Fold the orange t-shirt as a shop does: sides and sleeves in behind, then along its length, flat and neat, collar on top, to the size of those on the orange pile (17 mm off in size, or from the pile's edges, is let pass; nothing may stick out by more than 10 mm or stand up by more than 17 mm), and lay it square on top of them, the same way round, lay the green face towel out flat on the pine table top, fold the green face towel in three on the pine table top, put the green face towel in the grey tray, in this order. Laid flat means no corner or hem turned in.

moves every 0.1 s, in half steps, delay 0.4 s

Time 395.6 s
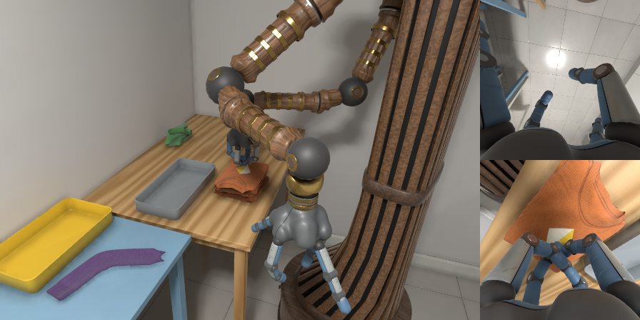C528 R507675567500600500406500534000t500505634i499503653m487502652r505489655e612598574 L534648396500600500582500557055t500537679i646500657m500463678r358500661e493570491

R503532499m507512374r483506370
R503526499t500483526i514495376m508513372r483509370
R504522500t500484528i513495376m510509372r482510371
R504516502t500485528i516497374m510512373r482511371
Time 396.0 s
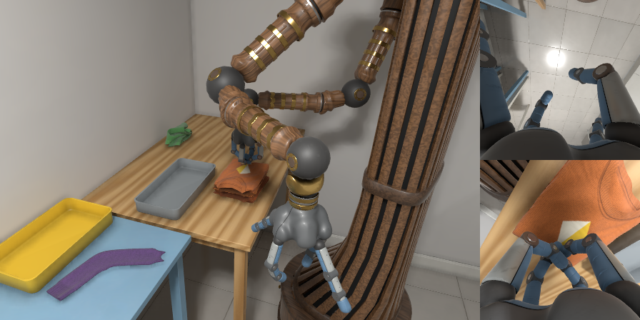C528 R511678572500600500406500534000t500504633i499503653m487502652r505489654e615600577 L534648396500600500582500557055t500537679i646500657m500463678r358500661e493570491

R504512502t500485529i525497372m512508373
R503508499t500486529i532498372m513524371r471512369
R502508501t500487529m511533371r462512370
R504506502i531500372m512532372r461512369
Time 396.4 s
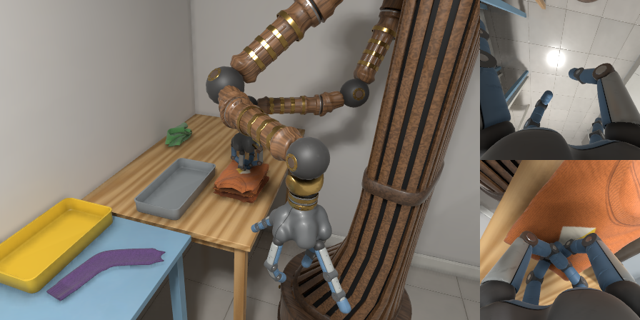C528 R511684572500600500406500535000t500504632i500503652m487501652r506488653e614600577 L534648396500600500582500557055t500537679i646500657m500463678r358500661e493570491

Rt500487530m512531371
R504502502i531501372m510533371r461511369
R504492502t500487530m511530369r461512369
R504480502t500487530i530502372m510532372r461511369
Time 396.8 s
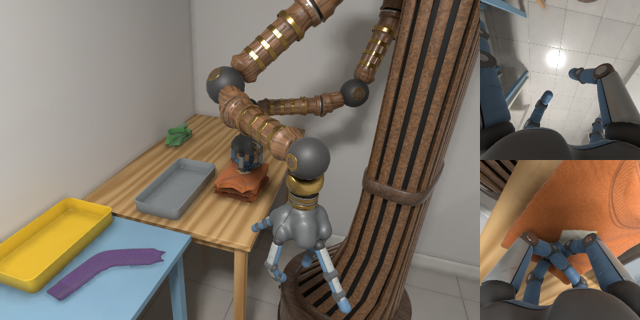C528 R511686572500600500406500534000t500503632i499503652m487502652r505488654e614600577 L534648396500600500582500557055t500537679i646500657m500463678r358500661e493570491

R504468500m509530372
R503460499t500487530i527503372m512516371r471513368e499498488
R503456499i514499374m514510371r479514369e497496488
R503466499i510499375m514507373r481514370
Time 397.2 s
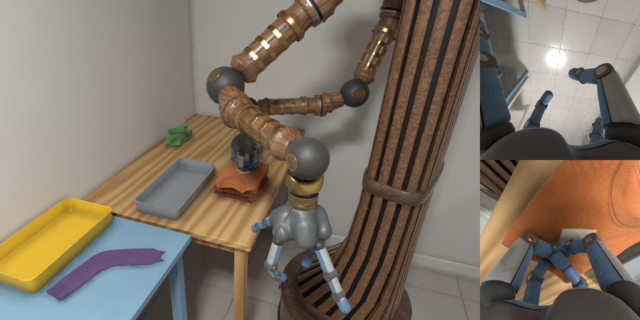C528 R511685572500600500406500534000t500504632i500503653m487501652r505488654e614600578 L534648396500600500582500557055t500537679i646500657m500463678r358500661e493570491

R504484502i509498376m514510373r482515370
Rm515511374r482514370
Rt500485528i510497376m513511373r482513370
Ri511497376m513508375
